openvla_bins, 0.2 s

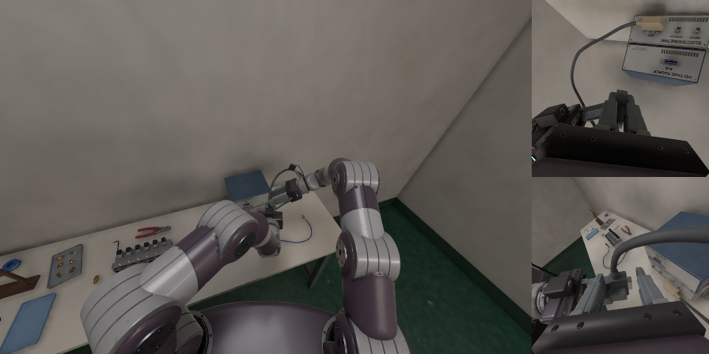R 26 89 767, -89 39 25, 6 -44 90, 54. L 19 124 777, 5 -41 91, -100 2 6, 17. Base. Camera 888, 0 -73 -69

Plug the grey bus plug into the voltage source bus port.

133 126 127 128 128 128 147 128 128 128 128 128 128 0 128 128 128
